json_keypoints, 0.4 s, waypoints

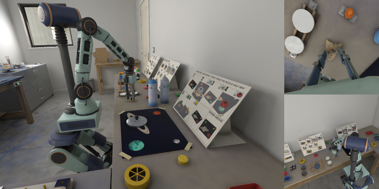R 329 176 851, -1 0 -100, 73 -69 -1, 45. Base. Camera 254 -898 1256, 15 93 -34, 99 -17 -3
{"arm": {"points": [330.1, 175.7, 970.9, 305.5, 198.2, 851.1, 352.8, 153.3, 850.7]}, "base": [0.0, 0.0, 0.000]}

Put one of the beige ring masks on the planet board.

{"arm": {"points": [330.0, 175.6, 971.5, 318.9, 185.4, 851.5, 339.2, 165.8, 851.4]}, "base": [0.0, -0.1, 0.000]}
